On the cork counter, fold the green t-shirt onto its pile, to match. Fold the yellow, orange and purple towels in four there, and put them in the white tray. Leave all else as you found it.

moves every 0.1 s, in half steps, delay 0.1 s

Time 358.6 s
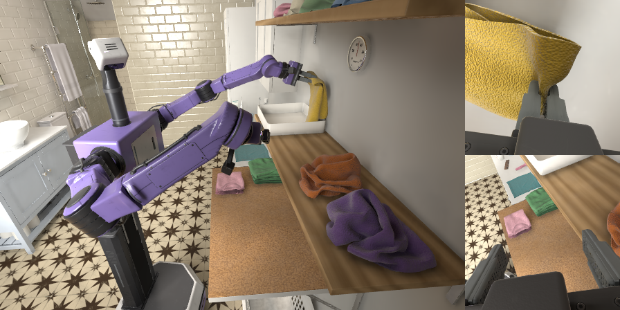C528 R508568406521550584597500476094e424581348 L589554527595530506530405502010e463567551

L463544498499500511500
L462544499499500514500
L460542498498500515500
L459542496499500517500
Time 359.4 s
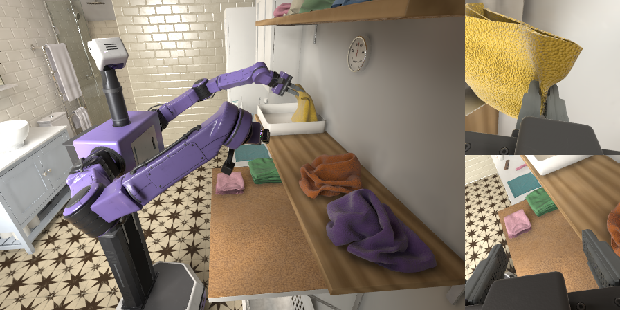C528 R508568406521550584597500476094e424581348 L574570526588547506547412503010e457568565

L458540498499500523500e492504515
L458538498499500523500
L458538498499500523500
L458536498499500523500
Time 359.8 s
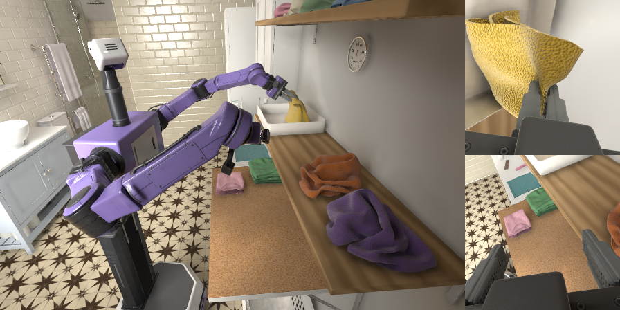C528 R508568406521550584597500476094e424581348 L567577525581559506558419504010e455568567

L463532498499500520500
L470524497498500515500
L483516499
L492508500500500506500
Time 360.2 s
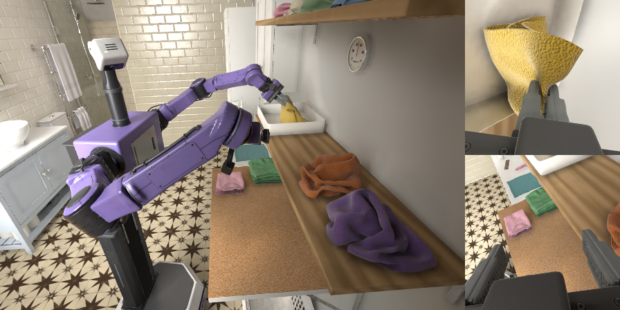C528 R508568406521550584597500476094e424581348 L561581525575566505565424505010e454568569

hold
hold
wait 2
L492504500500500506500
L480510499500500508500
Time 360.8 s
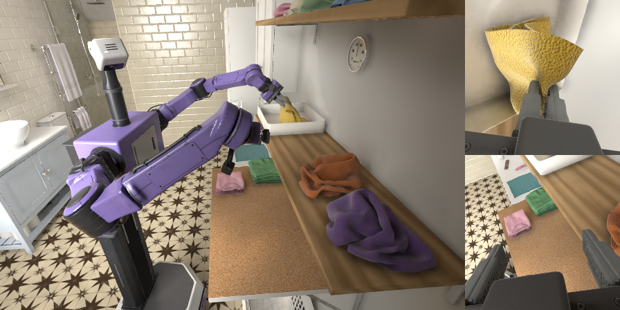C528 R508568406521550584597500476094e424581348 L561582525574567505566425504010e454568569

L466518498499500514500
L455522498499500517500
L449524497499500520500
L449524497499500520500
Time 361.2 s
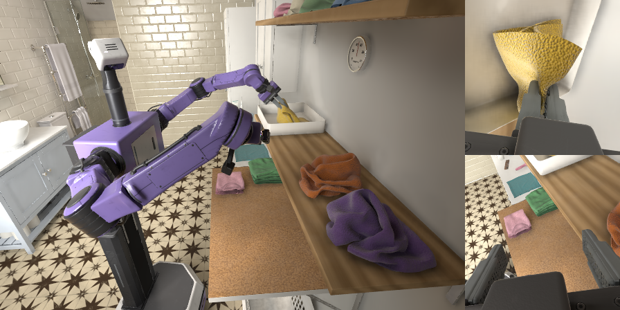C528 R508568406521550584597500476094e424581348 L556585525570571505571430505010e453568571

L452520497497500521500
L453514496499500523500
L455508498499500523500
L456508496499500523500
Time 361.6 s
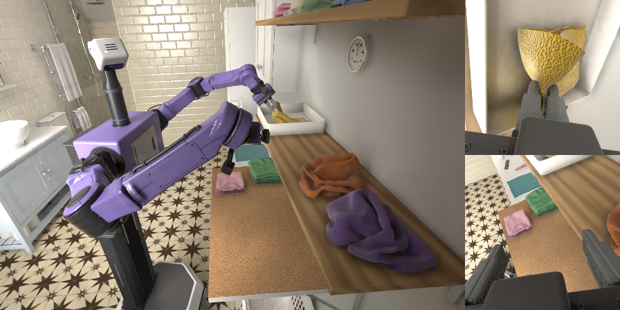C528 R508568406521550584597500476094e424581348 L546589524560580504580440505010e450566573

L469510498499500523500
L486514499499500523500
L500518500499500523500
L508522500499500520500
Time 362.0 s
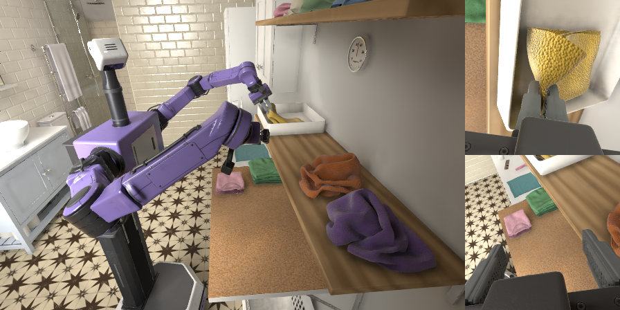C528 R508568406521550584597500476094e424581348 L542590524550586503586449506010e450565572

L513522499499500520500
L513520502499500520500
L511516501498500518500
L508512500499500514500
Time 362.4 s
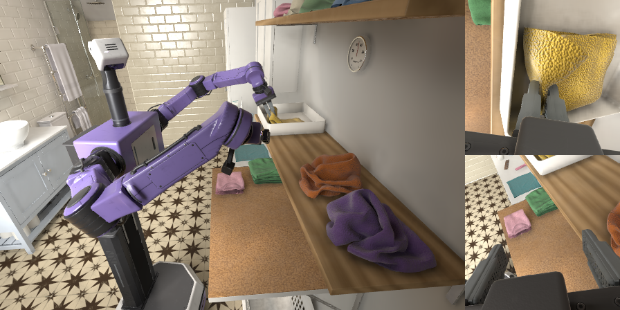C528 R508568406521550584597500476094e424581348 L544594524539592503592461506010e454565567

hold
hold
hold
L499500501
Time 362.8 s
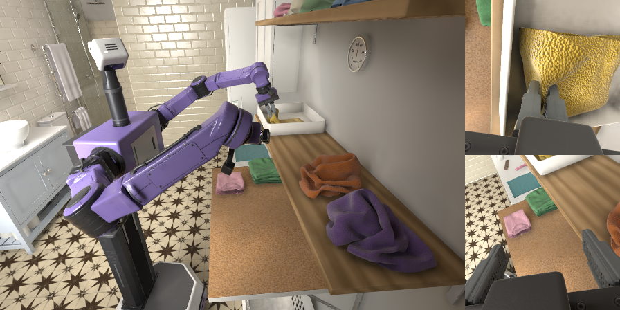C528 R508568406521550584597500476094e424581348 L545595524534594502594466506010e456565564

hold
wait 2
L500502500
hold
hold
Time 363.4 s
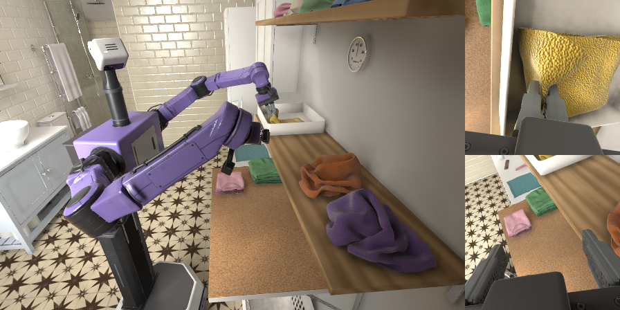C528 R508568406521550584597500476094e424581348 L545596524534594502594466506010e456565564

hold
L500502500500500500522
hold
L500500500
hold
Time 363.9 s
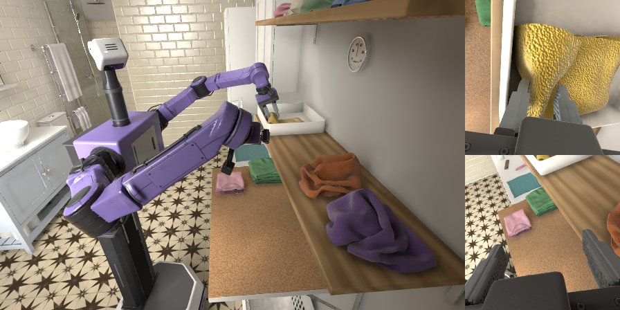C528 R508568406521550584597500476094e424581348 L545596524534594502594466506032e456565564

hold
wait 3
L496488501
L490474501
L485454498
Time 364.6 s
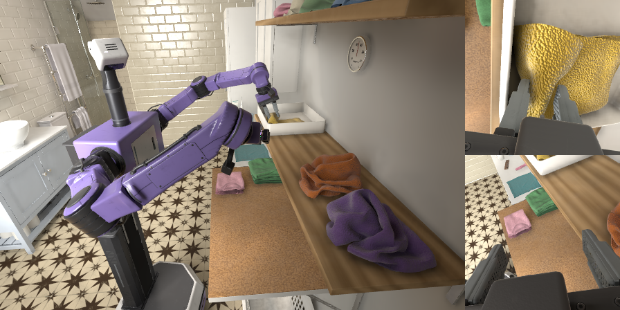C528 R508568406521550584597500476094e424581348 L545596524534594502594466506032e456565564

L482442495
L488436487499500496500
L497434476500500492500
L504436469501500489500
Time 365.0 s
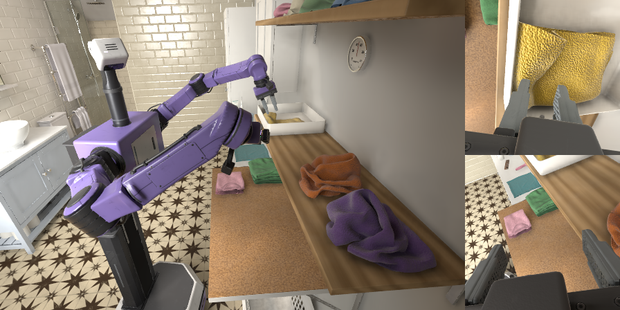C528 R508568406521550584597500476094e424581348 L542585523535594502593465506032e454560561

L506436468502500487500
L507438469499500487500
L506438471499500487500
L506446473501500489500
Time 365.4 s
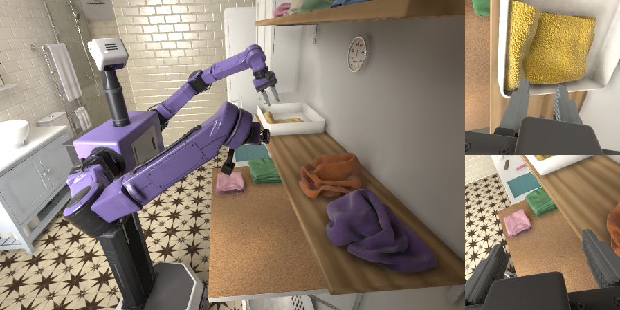C528 R508568406521550584597500476094e424581348 L543574517542591502590458506032e454555556

L503456479500500492500
L502474487
L502488496500500497500
hold
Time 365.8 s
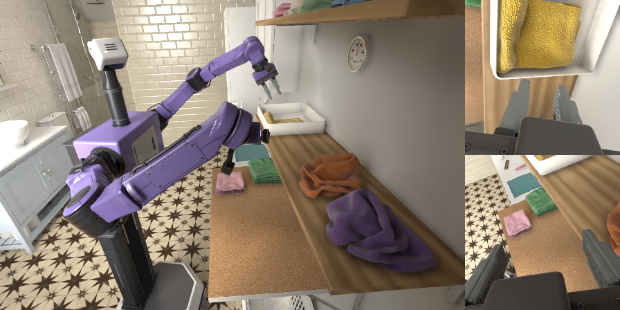C528 R508568406521550584597500476094e424581348 L544567513546589503589454506032e454553552

L501500501
hold
L501502501500500500494
L510516508500500503500
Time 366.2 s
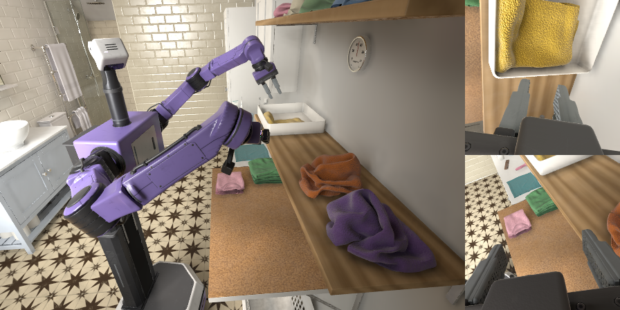C528 R508568406521550584597500476094e424581348 L544566514547588503588453506032e454553552

L523532517500500506500
L538554530500500508494
L550570538499500511500
L556578544499498511494
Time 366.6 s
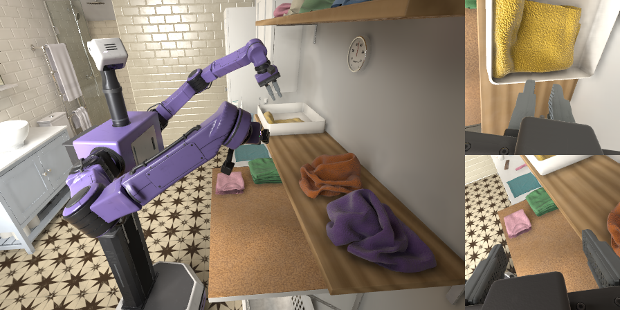C528 R508568405521550584597500476094e424581348 L547571516544590503590456506020e456555552

L556582541499498511500
L547588531
L537592518500500503500
L526582508
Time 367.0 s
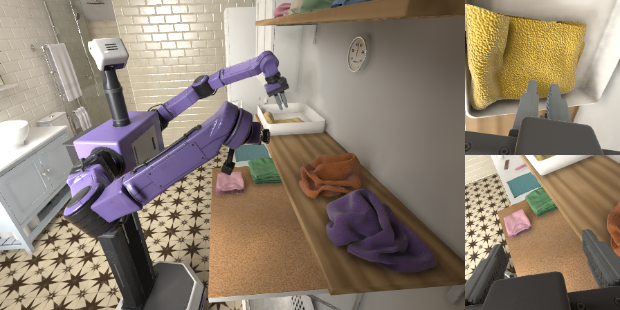C528 R508568406521550584597500476094e424581348 L557586523538593503592462507014e461562548

L521566505
L511538503500500500497
L506518500500500500497
hold
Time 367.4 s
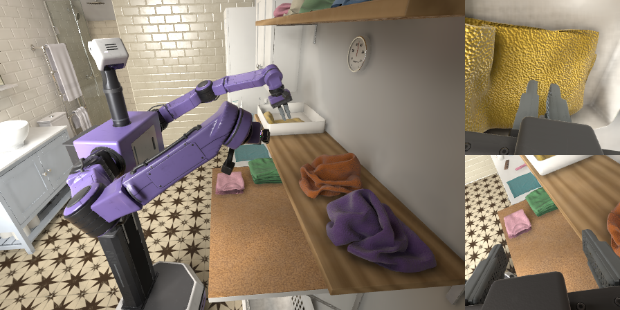C528 R508568406521550584597500476094e424581348 L561599525537593503593463507011e464568550

hold
hold
hold
hold
L499502501
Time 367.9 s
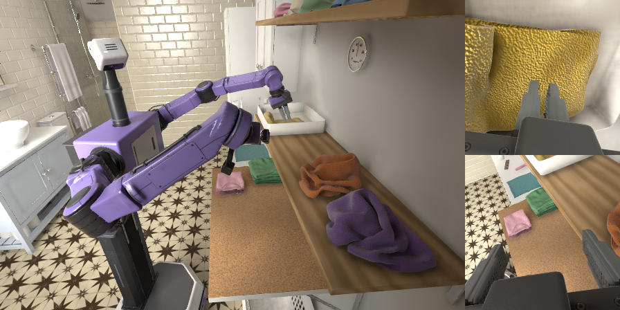C528 R508568406521550584597500476094e424581348 L561599524537593503593463507011e464568550

L499506501500502500500
L499510501
L499514501
L501514501
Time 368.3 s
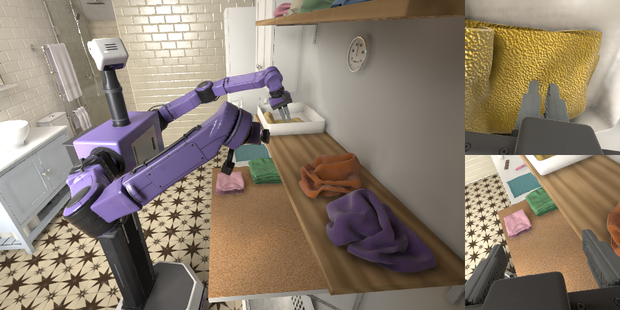C528 R508568406521550584597500476094e424581348 L561601524537593502593463506011e464569551

L501514501
L500514500
L499514499
L499512499
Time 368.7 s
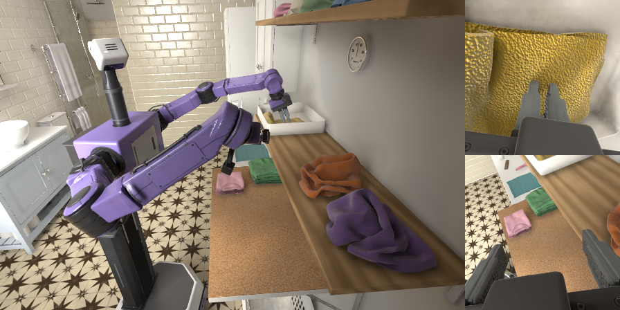C528 R508568406521550584597500476094e424581348 L561603525537593502593463506011e464570552

L500512500
hold
L500498500
hold
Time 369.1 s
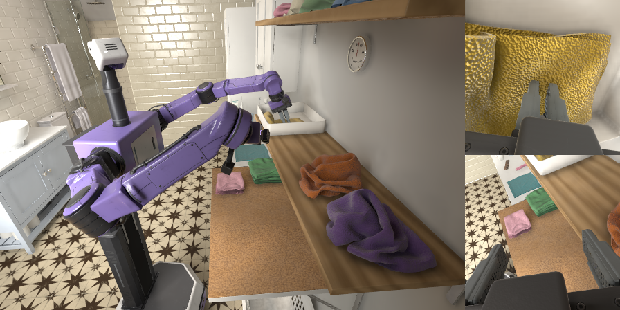C528 R508568406521550584597500476094e424581348 L561604525538593502592462506011e464570553

hold
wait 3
L500502500501500499500
hold
L506502500500500497500
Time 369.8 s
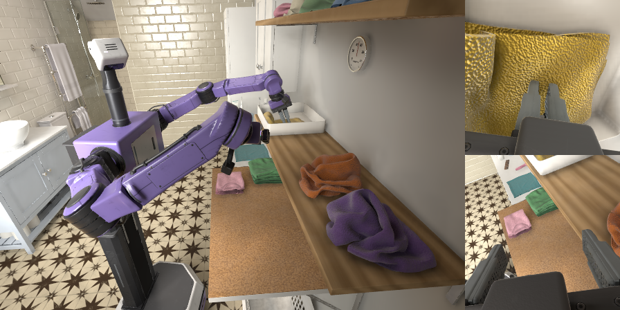C528 R508568406521550584597500476094e424581348 L561604525538593502592462506011e464570552

L511502501500500497500
L517502501500500494500
L521502503502500493500
L524502503500500492500
